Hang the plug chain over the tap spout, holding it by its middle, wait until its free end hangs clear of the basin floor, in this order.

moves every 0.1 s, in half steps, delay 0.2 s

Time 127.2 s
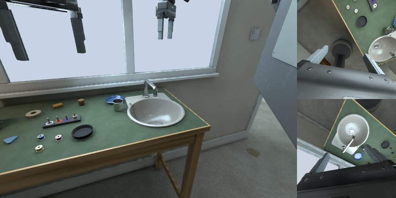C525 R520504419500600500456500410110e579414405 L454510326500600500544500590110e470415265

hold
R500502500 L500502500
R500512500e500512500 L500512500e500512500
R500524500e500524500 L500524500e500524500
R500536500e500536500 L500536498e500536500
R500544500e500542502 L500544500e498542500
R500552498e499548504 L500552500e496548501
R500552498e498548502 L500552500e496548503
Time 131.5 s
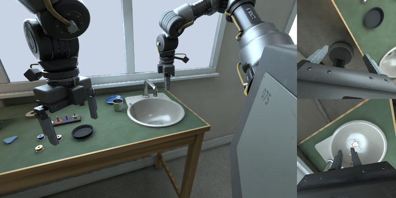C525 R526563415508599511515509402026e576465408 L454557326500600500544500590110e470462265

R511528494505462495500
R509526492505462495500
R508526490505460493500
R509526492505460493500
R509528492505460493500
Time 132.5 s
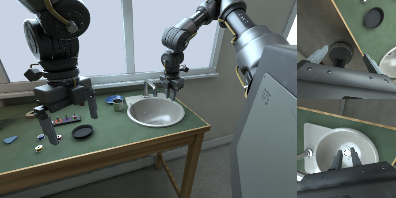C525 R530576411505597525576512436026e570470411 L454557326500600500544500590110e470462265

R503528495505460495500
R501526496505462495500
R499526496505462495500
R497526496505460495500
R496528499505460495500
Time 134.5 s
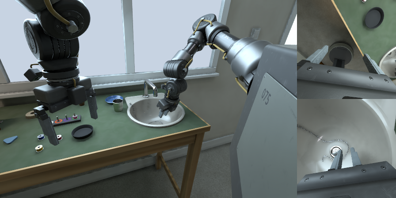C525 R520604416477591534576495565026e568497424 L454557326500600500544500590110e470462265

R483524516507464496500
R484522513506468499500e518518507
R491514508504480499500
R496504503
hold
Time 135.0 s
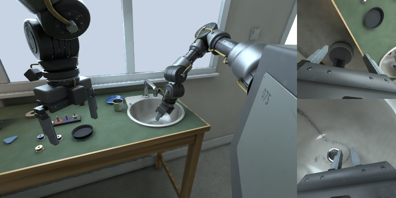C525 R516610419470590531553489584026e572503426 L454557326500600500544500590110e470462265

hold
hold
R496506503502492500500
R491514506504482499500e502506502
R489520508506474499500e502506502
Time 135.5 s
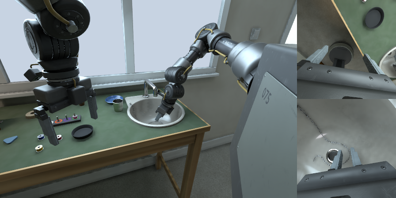C525 R515611420469590531550488586026e572503426 L454557326500600500544500590110e470462265

R487522509508470498500e500510502
R487520509508470498500
R487518507510470498500
R491514506508478498500
R495512503504486499500e492504500
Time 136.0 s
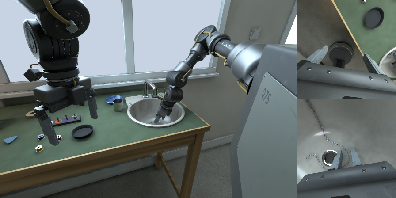C525 R512616422463589528528481594026e573506427 L454557326500600500544500590110e470462265

R495510503502494500500e492500500
R495510505500498500474e492504500
hold
hold
hold
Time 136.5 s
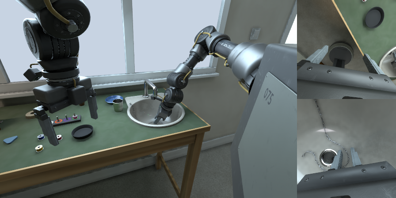C525 R512616422462588529522478595013e572506427 L454557325500600500544500590110e470462265

hold
hold
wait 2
R498496490489508504500
R500486480479516508500
R504472471472520512500
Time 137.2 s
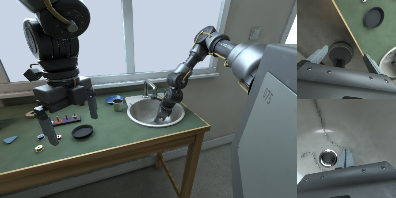C525 R512616422462588527523480595002e572506427 L454557325500600500544500590110e470462265

R513462465472522514500
R520450457472520514500
R525440452472516514500
R527424454477508507500
R526412456483498497500
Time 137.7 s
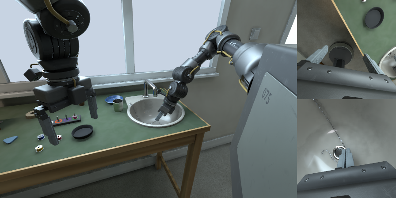C525 R515606413455589513540507592002e590505426 L454557326500600500544500590110e470462265

R518404460491488487500
R507402464496484480500
R496402470499482476500
R485400476501480473500
R478402482500480471500
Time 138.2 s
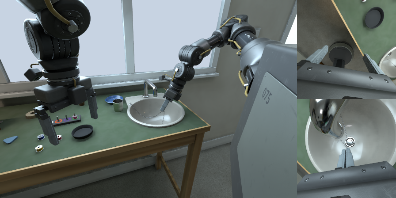C525 R519583403463593502533511594002e595488421 L454557326500600500544500590110e470462265

R473404487502480471500
R472408493502482471500
R471416500503484473500e442438455
R472422504502486477500e449466471
R475430507500488480500e451482481
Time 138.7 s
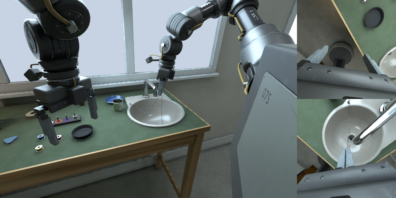C525 R513560400487599500519503598002e579464407 L454557326500600500544500590110e470462265

R479444508501490484500e456488486
R485460505501492485500e462494491
R492478502
hold
hold
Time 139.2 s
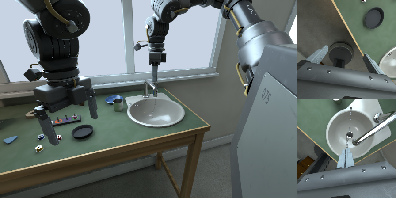C525 R508547402500600500512500599002e570461404 L453557326500600500544500590110e470462265

hold
hold
R498500500
R500500500
R511508504
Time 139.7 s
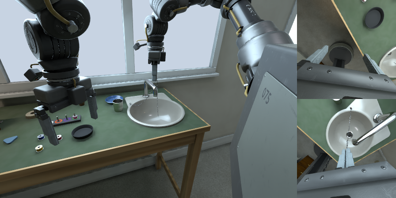C525 R508547402500600500512500599002e570461404 L454557326500600500544500590110e470462265

R524514509
R531516522
R529512535
R519502545
R506490548
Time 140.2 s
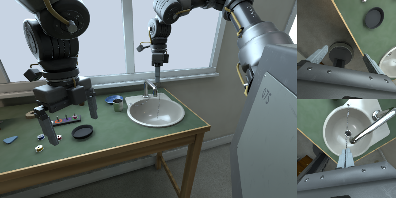C525 R513550406500600500512500599002e574463407 L454557326500600500544500590110e470462265

R493480546
R482476542
R478490541
R475508540
R476526533
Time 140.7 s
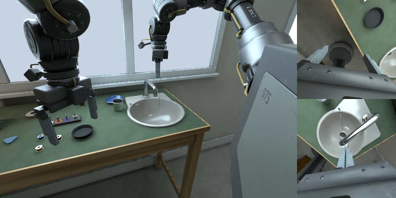C525 R511546417500600500512500599002e572463406 L454557326500600500544500590110e470462265

R476534523
R476536513
R478532504
R477524496
R480516490
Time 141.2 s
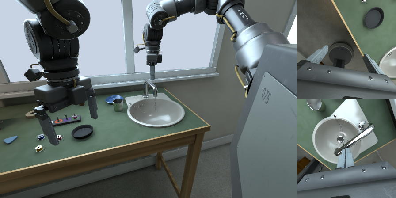C525 R505554423500600500512500599002e565467408 L454557326500600500544500590110e470462265

R486508491
hold
hold
hold
R500500500
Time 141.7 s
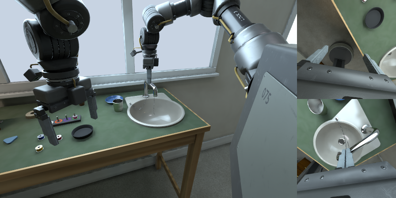C525 R502556421500600500512500599002e562467408 L454557326500600500544500590110e470462265

hold
hold
hold
hold
hold
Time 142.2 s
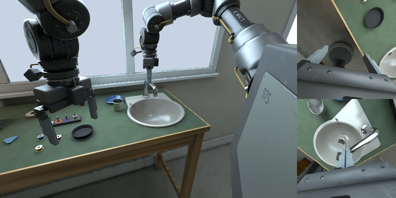C525 R502556421500600500512500599002e562467408 L454557326500600500544500590110e470462265

R500500500500500500528
hold
hold
hold
hold
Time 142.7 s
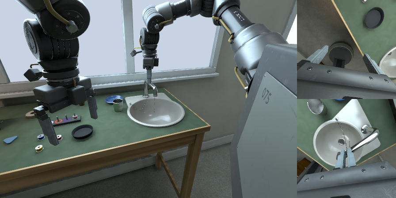C525 R502556421500600500512500599022e562467408 L454557326500600500544500590110e470462265

hold
R500492498500500500530
R502478498e504494497
R504458497e508484488
R507438493e510474480
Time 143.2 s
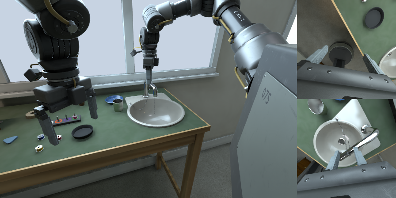C525 R502554421500600500512500599058e562467407 L454557326500600500544500590110e470462265

R510426488
R513422483
R515434483
R513450483
R510468488
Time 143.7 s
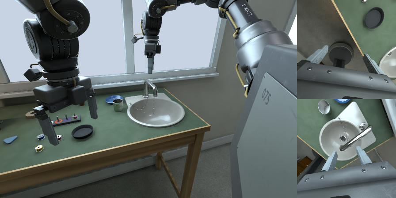C525 R505538418499600500512500599060e566459401 L454557326500600500544500590110e470462265

R505484495
hold
hold
hold
hold
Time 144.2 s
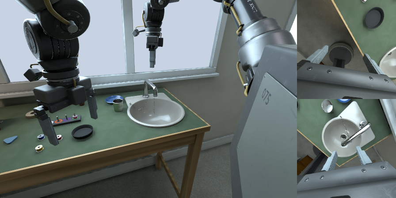C525 R506534417500600500512500599060e568457399 L454557326500600500544500590110e470462265

hold
hold
hold
hold
hold
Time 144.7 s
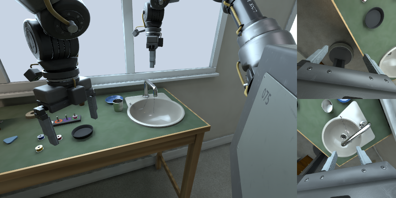C525 R506534417500600500512500599060e568457399 L454557326500600500544500590110e470462265

hold
hold
hold
hold
hold
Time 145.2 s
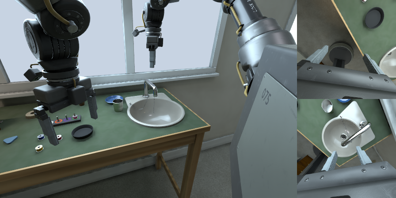C525 R506534417500600500512500599060e568457399 L454557326500600500544500590110e470462265

hold
hold
hold
hold
hold
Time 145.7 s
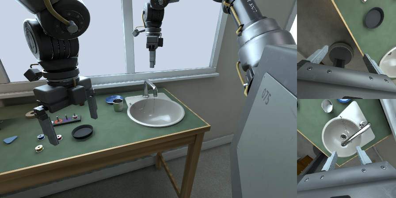C525 R506534417500600500512500599060e568457399 L454557326500600500544500590110e470462265

hold
hold
hold
hold
hold
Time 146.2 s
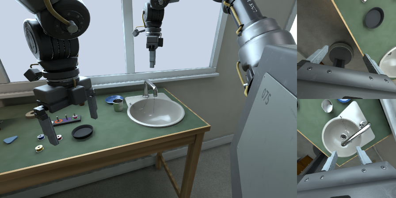C525 R506534417500600500512500599060e568457399 L454557326500600500544500590110e470462265

hold
hold
hold
hold
hold
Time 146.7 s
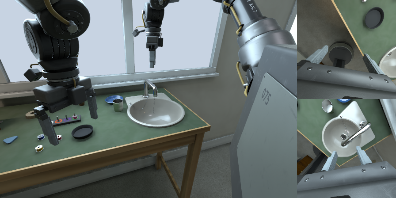C525 R506534417500600500512500599060e568457399 L454557326500600500544500590110e470462265

done
